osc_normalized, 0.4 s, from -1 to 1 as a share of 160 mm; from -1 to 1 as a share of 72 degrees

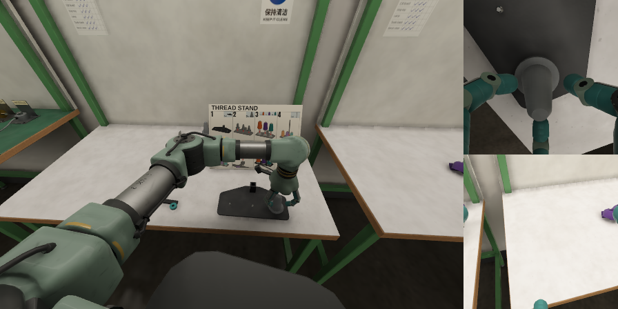R 461 -472 356, 94 -3 -34, -20 -86 -47, 142, tips 0 -82 147, 71 41 147, -71 41 147. L 504 -50 66, 6 -1 -100, 97 25 5, 51, tips 0 34 147, 29 -17 146, -29 -17 146. Base. Head 15 40. Camera 107 19 591, 73 20 -65, 26 -97 0

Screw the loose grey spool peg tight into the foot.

[0.000, 0.000, 0.000, 0.000, 0.000, 0.000, -1.00, 0.000, 0.000, 0.000, 0.000, 0.000, 0.000, 0.000, 0.000, 0.000, -0.004, 0.001, 0.003, -0.003, 0.013, 0.585, 0.28, 0.000, 0.000, 0.000, 0.000, 0.000, 0.000, 0.000, 0.000, 0.000, 0.000, 0.000, 0.000, 0.000, 0.000]
